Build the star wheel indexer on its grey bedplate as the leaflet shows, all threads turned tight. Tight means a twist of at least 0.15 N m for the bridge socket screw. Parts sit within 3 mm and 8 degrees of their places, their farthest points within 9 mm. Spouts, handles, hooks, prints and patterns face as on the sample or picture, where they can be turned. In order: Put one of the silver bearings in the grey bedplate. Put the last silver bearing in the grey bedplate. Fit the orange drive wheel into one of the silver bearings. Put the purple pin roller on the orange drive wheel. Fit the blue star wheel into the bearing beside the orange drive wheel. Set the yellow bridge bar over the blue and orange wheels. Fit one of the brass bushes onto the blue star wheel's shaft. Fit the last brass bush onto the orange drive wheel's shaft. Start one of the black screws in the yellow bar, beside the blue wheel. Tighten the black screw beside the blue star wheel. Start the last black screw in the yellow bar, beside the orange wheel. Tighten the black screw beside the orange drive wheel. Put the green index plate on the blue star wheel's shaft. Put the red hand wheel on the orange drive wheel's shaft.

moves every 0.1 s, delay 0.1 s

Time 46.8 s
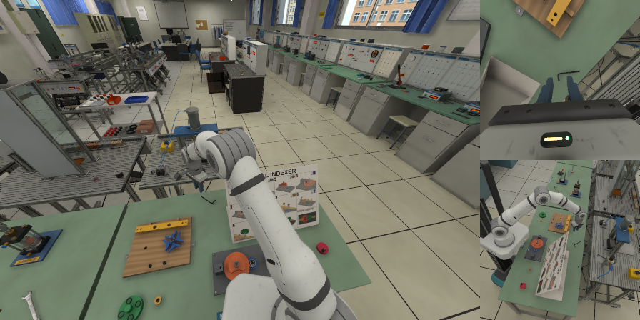C541 R443670382498600496421501562027e492562321

R538519536500494501500
R545521528500494501500
R548522524499494501500
R549524521499494501500
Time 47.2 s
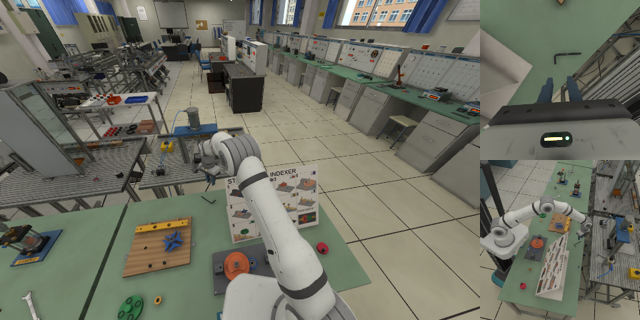C541 R457677398497600494416501555027e498571332

R549524520499494501500
R550524517499494501500
R550524516499495501500
R550525514499496500500
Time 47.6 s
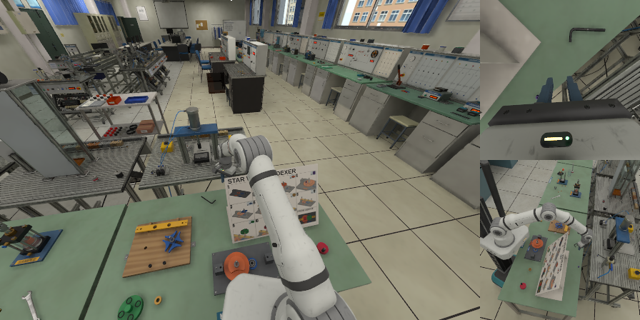C541 R477687407496600492412500547027e508577340

R550526513500496500500
R548527511500497500500
R544526511500498500500
R532523508
